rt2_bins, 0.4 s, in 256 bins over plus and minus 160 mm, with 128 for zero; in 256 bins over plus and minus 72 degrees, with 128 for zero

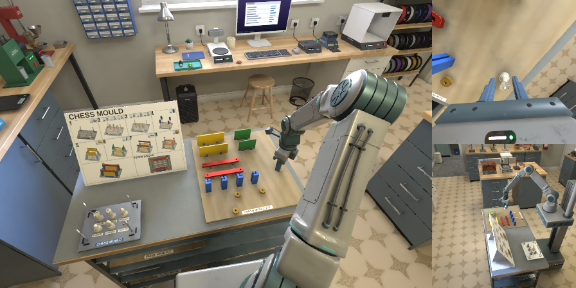R 534 -219 41, 0 0 -100, 69 -72 0, 37. Base. Camera 4 138 747, 70 -10 -71, -15 -99 0

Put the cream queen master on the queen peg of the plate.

0 128 128 116 128 128 128 170 128 128 128
